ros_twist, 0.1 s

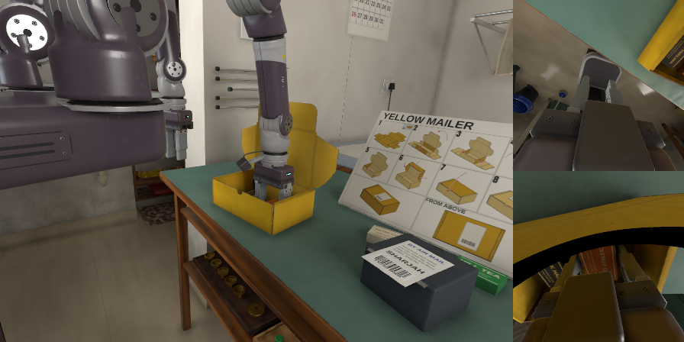R 435 -157 18, 1 0 -100, -8 -100 0, 70. L 331 110 131, 1 0 -100, 14 -99 0, 34. Base. Camera -98 -565 328, 72 63 -30, 67 -75 4

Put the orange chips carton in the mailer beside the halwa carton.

right_twist: {linear: {x: 0.000, y: 0.000, z: 0.000}, angular: {x: 0.00, y: 0.00, z: 0.00}}
right_gripper: {position: 0.070}
left_twist: {linear: {x: 0.000, y: 0.000, z: 0.000}, angular: {x: 0.00, y: 0.00, z: 0.00}}
left_gripper: {position: 0.034}
cmd_vel: {linear: {x: 0.000, y: 0.000}, angular: {z: 0.00}}
